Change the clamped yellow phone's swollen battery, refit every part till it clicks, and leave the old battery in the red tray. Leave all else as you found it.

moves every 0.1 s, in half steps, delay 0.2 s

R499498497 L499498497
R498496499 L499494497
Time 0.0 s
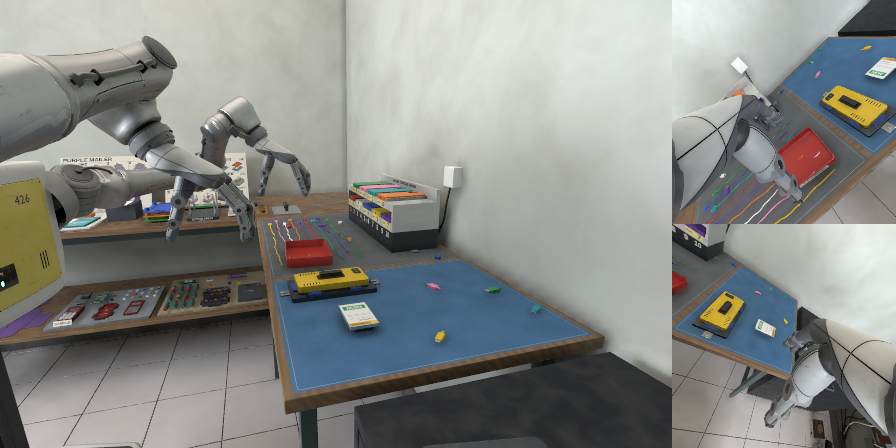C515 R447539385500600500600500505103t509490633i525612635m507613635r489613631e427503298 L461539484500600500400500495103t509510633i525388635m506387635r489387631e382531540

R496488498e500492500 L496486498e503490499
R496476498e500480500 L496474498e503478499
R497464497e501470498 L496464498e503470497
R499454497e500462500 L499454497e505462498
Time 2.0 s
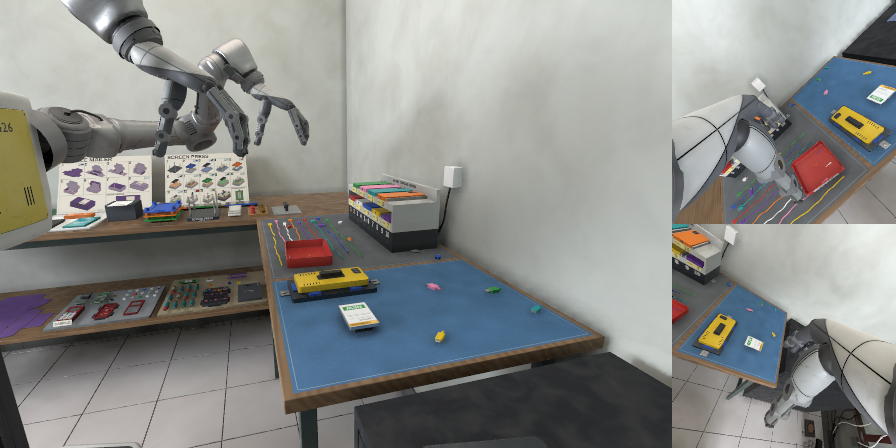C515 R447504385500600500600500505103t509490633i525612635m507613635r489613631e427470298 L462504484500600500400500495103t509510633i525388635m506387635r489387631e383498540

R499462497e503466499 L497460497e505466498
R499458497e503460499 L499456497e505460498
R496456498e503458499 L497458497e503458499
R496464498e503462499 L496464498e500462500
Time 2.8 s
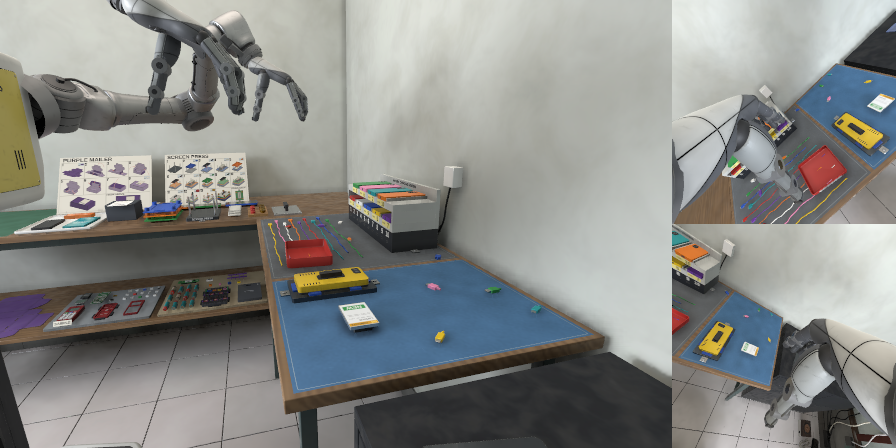C515 R447490385500600500600500505103t509490633i525612635m507613635r489613631e427453298 L461489484500600500400500495103t509510633i525388635m506387635r489387631e382481540

hold
hold
hold
Li499500500m500504500
Li497500500m499525496r499517501
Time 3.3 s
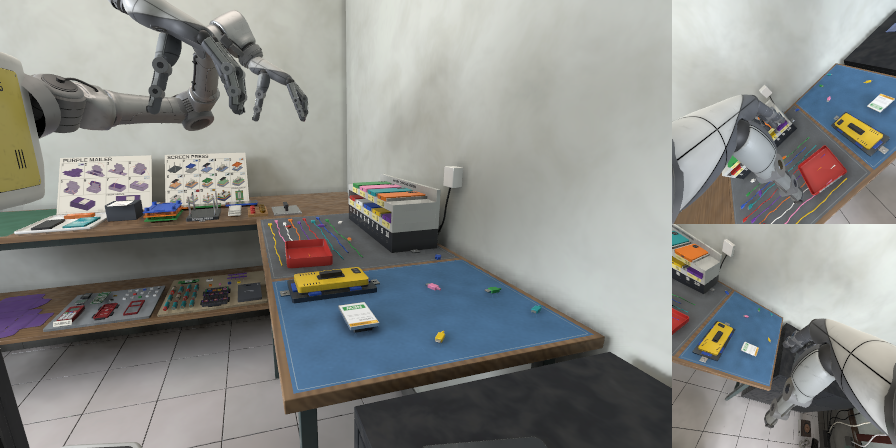C515 R447490385500600500600500505103t509490633i525612635m507613635r489613631e427453298 L461489484500600500400500495103t509510633i525388635m506387635r489387631e382481540

Li494500500m499554477r499546491
Li493500500m500556458r500566460
Lm501535454r501550443
Lm501513472r502521452
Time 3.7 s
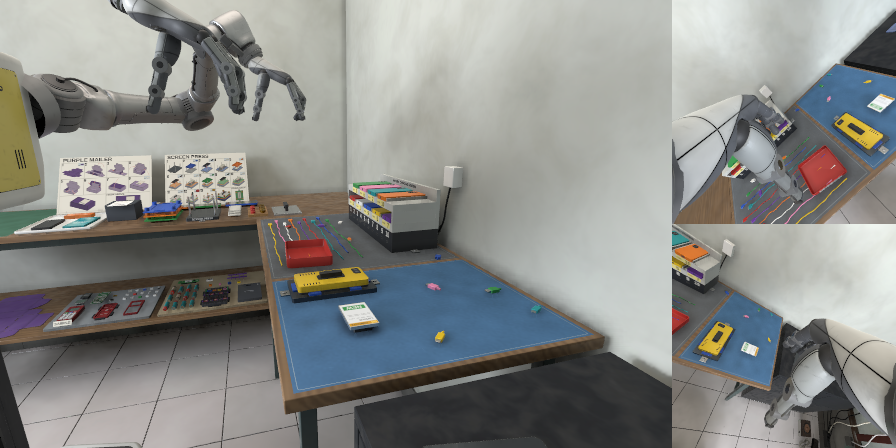C515 R447490385500600500600500505103t509490633i525612635m507613635r489613631e427453298 L461489484500600500400500495092t509510633i522388635m506417630r488408631e382481540

hold
Lm500501494
hold
B503497500
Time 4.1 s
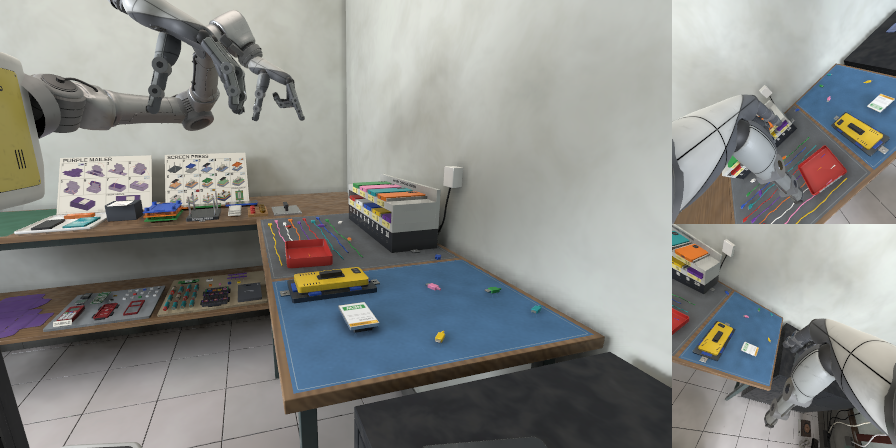C515 R447490385500600500600500505103t509490633i525612635m507613635r489613631e427453298 L461489484500600500400500495073t509510633i517389635m506453585r489457573e382481540

B509490500
B517480500
B524472500
B531464500
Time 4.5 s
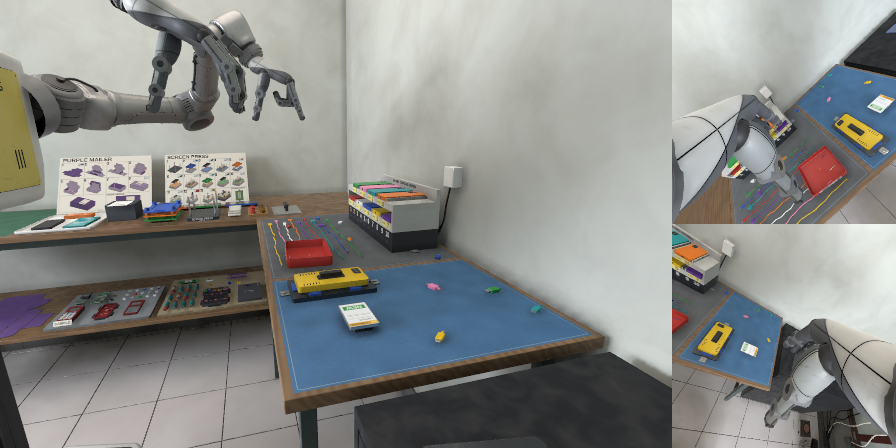C515 R448489385500600499600500505103t509490633i525612635m507613635r489613631e429453297 L462489484500600500400500495073t509510633i517389635m506453581r490457572e384481539

B537458500
B541452500
B544450500
B545448500
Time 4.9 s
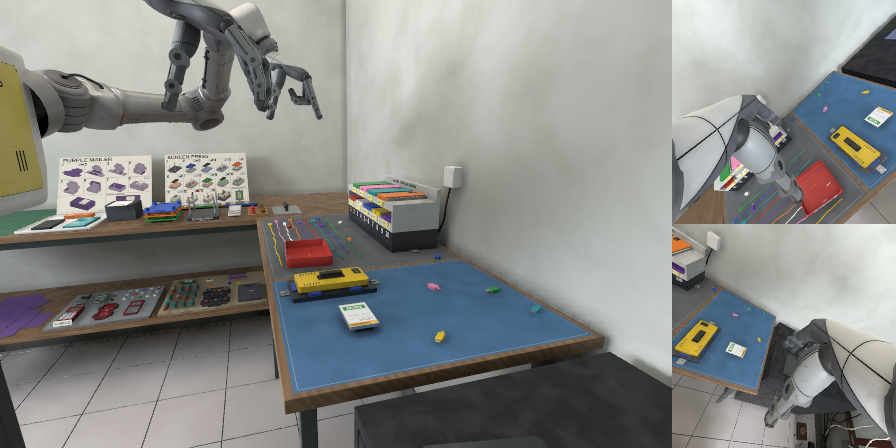C515 R462490370500600500600500505103t509490633i525612635m507613635r489613631e441454283 L476489469500600500400500495073t509510633i517389635m506453581r490457572e397481525

B545448500
B543449499
B541452499
B537457500
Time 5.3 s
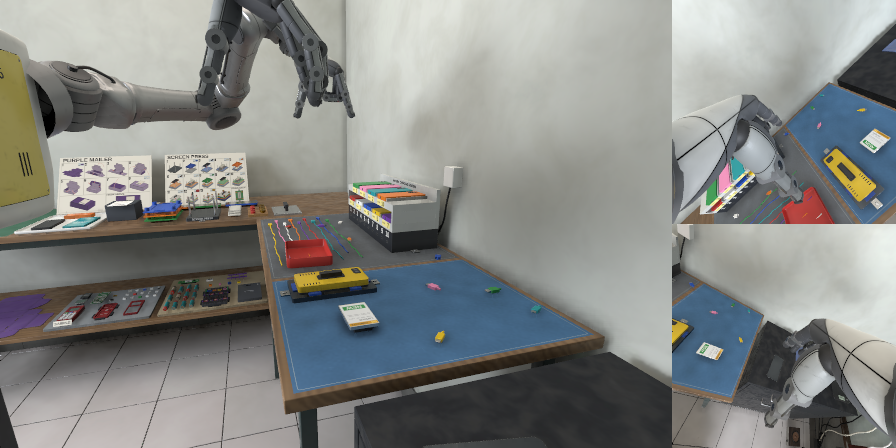C515 R481490350500600500600500505103t509490633i525612635m507613635r489613631e461453263 L495489449500600500400500495073t509510633i517389635m506453581r490457572e416481505

L496496500 B532464500
B525471500
B518479500
B510488500
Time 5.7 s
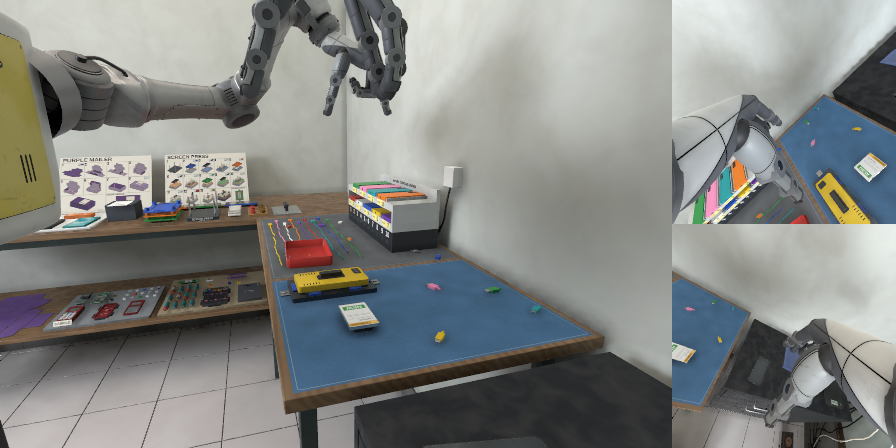C515 R498490332500600500600500505103t509490633i525612635m507613635r489613631e477453246 L512489431500600500400500495073t509510633i517389635m506453581r490457572e432481488

hold
hold
hold
hold
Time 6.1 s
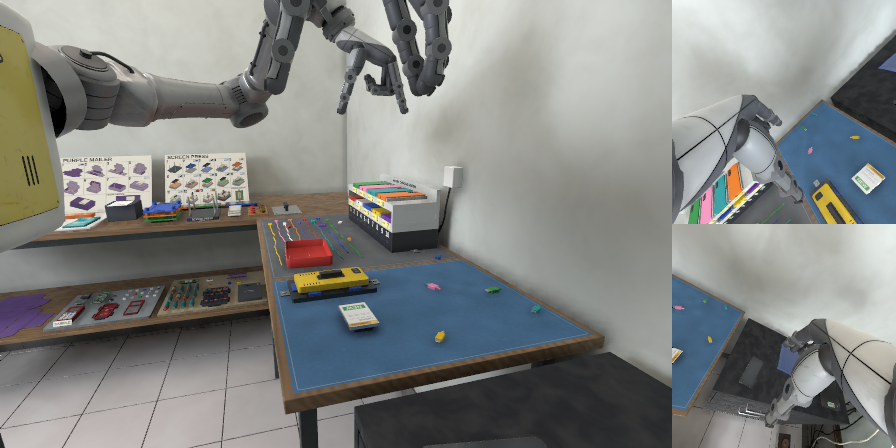C515 R503490326500600500600500505103t509490633i525612635m507613635r489613631e482453240 L517489425500600500400500495073t509510633i517389635m506453581r490457572e438481482

hold
hold
hold
hold
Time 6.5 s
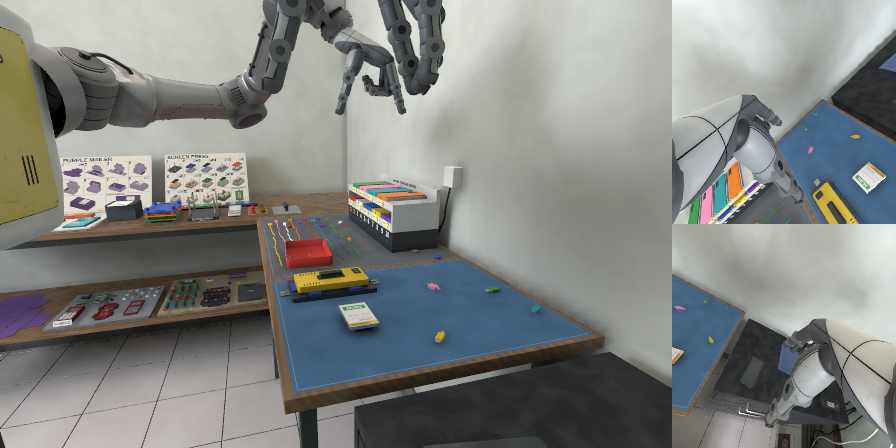C515 R503489327500600499600500505103t509490633i525612635m507613635r489613631e482453240 L517489426500600500400500495073t509510633i517389635m506453581r490457572e438481482

hold
hold
L496498500500506500500t500497501i499502501
L490500502500514500500t501493501i499505501
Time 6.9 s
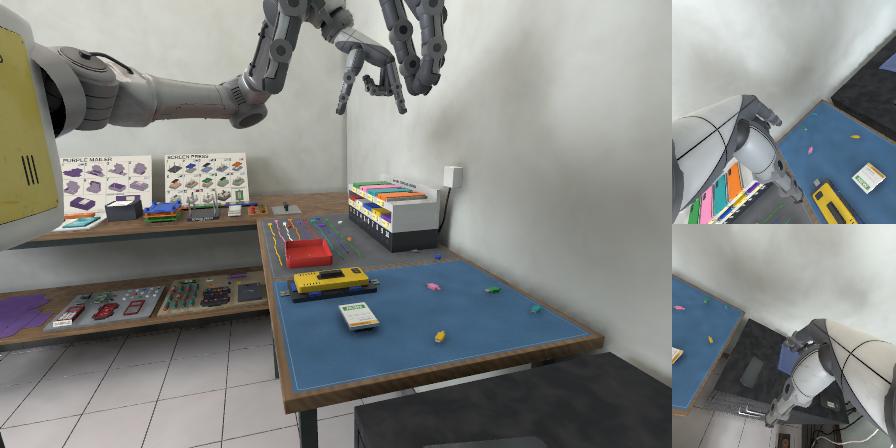C515 R503489327500600500600500505103t509490633i525612635m507613635r489613631e482453240 L517489426500600500400500495073t509510633i517389635m506453581r490457572e438481482

L484500506498522499500t502490501i500508501
L479502509498528499500t502489500i500509500
L478502512498532499500t501491500i500510500
L477502514497536501500t502491500i500509500
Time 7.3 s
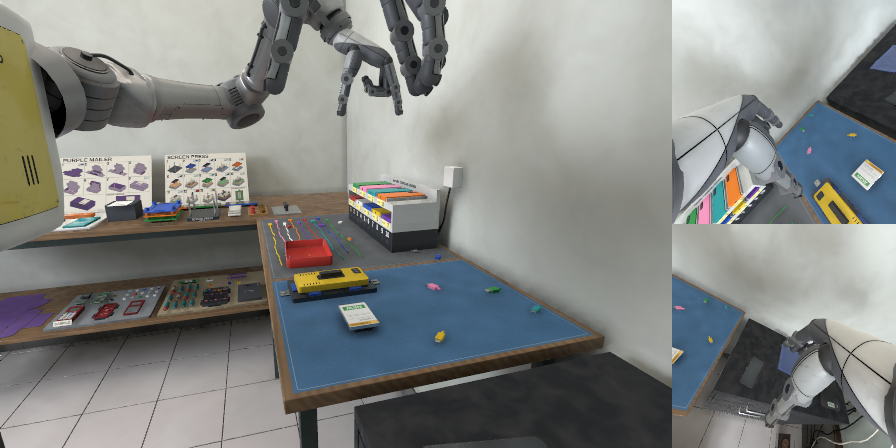C515 R503490327500600500600500505103t509490633i525612635m507613635r489613631e482453240 L516489427500600499400500504063t510503634i516395636m506453581r490457572e435481484

L478504512497538501500t502491500i500510500
L478504512497538501500t502490500i500510500
L476506512497538501500t502491500i500509500
L475506513497536501500t502491500i500509500
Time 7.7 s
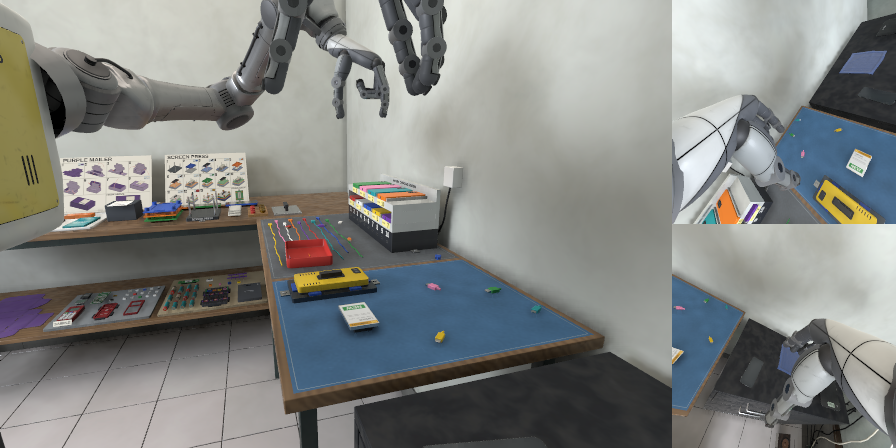C515 R503489327500600500600500505103t509490633i525612635m507613635r489613631e482453240 L511490430499600498404500529045t512491634i516407636m506453581r490457572e427482487

L476508512497536501500t501492500i500510500
L476510512497538501500t501493500
L478512512497538501500t501493500i500507499
L478514512497538501500t500497499i501508498r500500499
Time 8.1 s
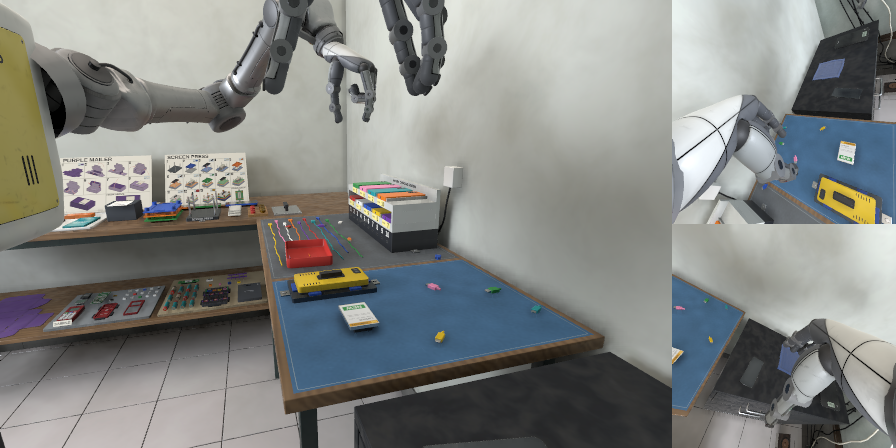C515 R503489327500600500600500505103t509490633i525612635m507613635r489613631e482453240 L507492433498600497415500553028t514480634i516419636m506453580r490457572e421483489

L478516512497536501500t502477494i504528492m500500497r500500497
L476520512497536501500t500499500i499502500m500501500r499500500
L476524512498538499500t500501501i498494502m500500501r500500501
L475528513499538502500
